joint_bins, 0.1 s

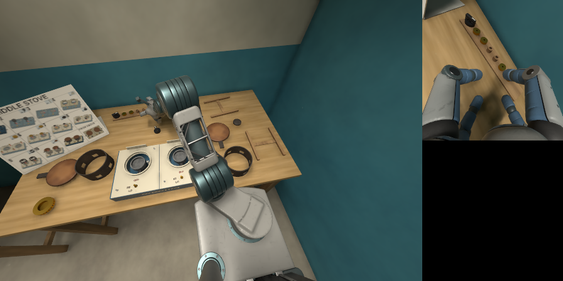R joints -46 27 36 101 -12 -5 89, 712 379 89, 62 43 -66, 46 -88 -15, 62, tips 0 -40 157, 40 0 158, 0 40 158, -43 0 158. Torso joints 595. Base. Head -11 55. Camera 11 150 706, 56 -11 -82, -18 -98 0

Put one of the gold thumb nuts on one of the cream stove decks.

135 122 134 117 125 134 103 98 128 128 128 128 128 128 128 128 128 128 128 128 128 128 128 128 128 128
